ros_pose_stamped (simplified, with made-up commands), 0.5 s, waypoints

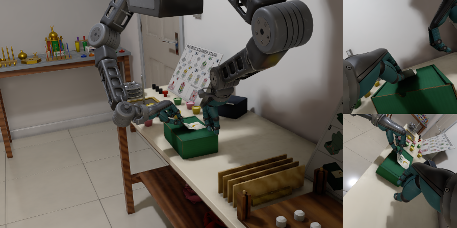R 86 -152 929, 6 -11 -99, 9 99 -10, 28, tips 15 25 125, 21 68 126, 4 68 125, -12 69 122. L 39 26 907, 70 -11 -71, -71 -20 -67, 0, tips 15 -41 124, 17 -52 126, 6 -45 65, -10 -43 57. Base. Camera -488 -1181 1427, 35 87 -35, 92 -40 -5
right_pose: {position: {x: 0.0861, y: -0.1524, z: 0.9285}, orientation: {x: 0.042, y: 0.997, z: -0.053, w: 0.033}}
right_gripper: {position: 0.0281}
right_thumb: {thumb_x: 0.0149, thumb_y: 0.0253, thumb_z: 0.1246}
right_index: {index_x: 0.0211, index_y: 0.0685, index_z: 0.1256}
right_middle: {middle_x: 0.0040, middle_y: 0.0684, middle_z: 0.1250}
right_ring: {ring_x: -0.0124, ring_y: 0.0693, ring_z: 0.1216}
left_pose: {position: {x: 0.0390, y: 0.0262, z: 0.9073}, orientation: {x: -0.702, y: 0.600, z: -0.324, w: 0.202}}
left_gripper: {position: 0.0000}
left_thumb: {thumb_x: 0.0153, thumb_y: -0.0407, thumb_z: 0.1238}
left_index: {index_x: 0.0165, index_y: -0.0520, index_z: 0.1256}
left_middle: {middle_x: 0.0064, middle_y: -0.0449, middle_z: 0.0647}
left_ring: {ring_x: -0.0102, ring_y: -0.0428, ring_z: 0.0573}
base: {forward: 0.0000, left: 0.0000, turn_left: 0.000}

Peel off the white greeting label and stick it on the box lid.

right_pose: {position: {x: 0.0865, y: -0.1526, z: 0.9284}, orientation: {x: 0.042, y: 0.997, z: -0.053, w: 0.033}}
right_gripper: {position: 0.0274}
right_thumb: {thumb_x: 0.0149, thumb_y: 0.0245, thumb_z: 0.1246}
right_index: {index_x: 0.0210, index_y: 0.0678, index_z: 0.1258}
right_middle: {middle_x: 0.0040, middle_y: 0.0687, middle_z: 0.1247}
right_ring: {ring_x: -0.0124, ring_y: 0.0693, ring_z: 0.1217}
left_pose: {position: {x: 0.0359, y: 0.0259, z: 0.8977}, orientation: {x: -0.703, y: 0.600, z: -0.324, w: 0.202}}
left_thumb: {thumb_x: 0.0167, thumb_y: -0.0474, thumb_z: 0.1220}
left_index: {index_x: 0.0176, index_y: -0.0448, index_z: 0.1230}
left_middle: {middle_x: 0.0064, middle_y: -0.0449, middle_z: 0.0649}
left_ring: {ring_x: -0.0102, ring_y: -0.0419, ring_z: 0.0564}
